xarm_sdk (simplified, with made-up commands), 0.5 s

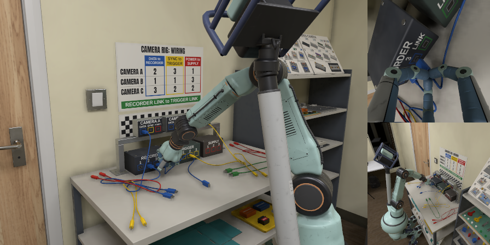R 536 152 883, 64 0 -77, -77 -6 -64, 1, tips 0 -7 130, 8 4 132, -9 4 132. Base. Camera -403 773 1296, 77 -61 -20, -62 -79 0
arm.set_servo_cartesian([535.6, 152.4, 883.3, -140.3, -2.3, -87.1])
arm.set_gripper_position(9)
arm.move_thumb(0.0, -7.4, 130.4)
arm.move_index(8.3, 3.6, 132.4)
arm.move_middle(-9.1, 3.6, 132.5)
base.move(0.0, 0.0, 0.0)

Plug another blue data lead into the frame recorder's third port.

arm.set_servo_cartesian([541.6, 153.8, 881.4, -140.3, -2.2, -87.1])
arm.set_gripper_position(0)
arm.move_thumb(0.0, -5.6, 129.5)
arm.move_index(1.5, 0.7, 127.8)
arm.move_middle(-2.3, 1.6, 128.0)
